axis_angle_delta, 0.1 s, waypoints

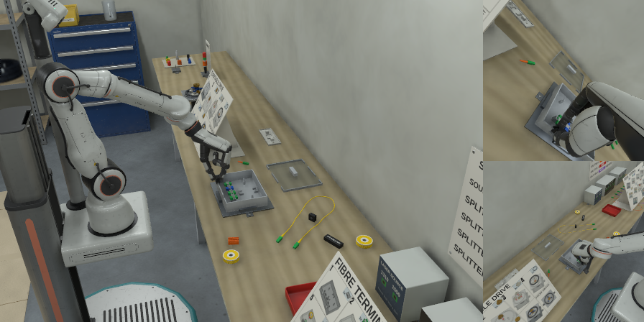R 452 72 69, -6 -20 -98, 100 -4 -5, 0, tips 22 53 176, 23 81 178, 9 64 90, -14 61 79, -31 60 72. Base. Camera 189 -1406 952, 21 85 -48, 97 -25 -4

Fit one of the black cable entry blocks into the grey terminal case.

position: 0.0 0.1 -1.1; thumb: 0.1 1.0 -0.3; index: 0.2 -1.2 -0.4; middle: 0.0 -0.1 0.1; ring: 0.0 0.0 0.0; little: 0.1 0.0 0.0
base: 0.0 0.0 0.0
